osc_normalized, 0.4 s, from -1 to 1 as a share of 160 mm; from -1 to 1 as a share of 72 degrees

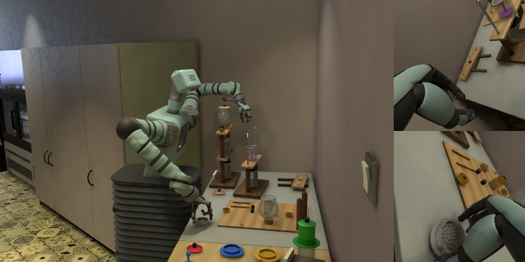R 310 -455 21, 0 0 -100, 79 61 0, 42, tips 12 2 104, 13 76 106, 5 37 62. L 411 317 287, 0 0 -100, -83 56 0, 9, tips 13 -24 105, 13 -55 105, 5 -36 62. Base. Camera 626 -1990 697, -21 96 -20, 98 20 -3

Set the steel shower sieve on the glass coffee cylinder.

[-0.001, -0.004, -0.003, 0.000, 0.000, 0.000, 0.16, -0.001, 0.044, 0.001, -0.001, -0.029, 0.000, 0.000, 0.000, 0.000, 0.000, 0.000, 0.000, 0.000, 0.000, 0.000, 0.76, 0.000, 0.000, 0.000, 0.000, 0.000, 0.000, 0.000, 0.000, 0.000, 0.000, 0.000, 0.000]
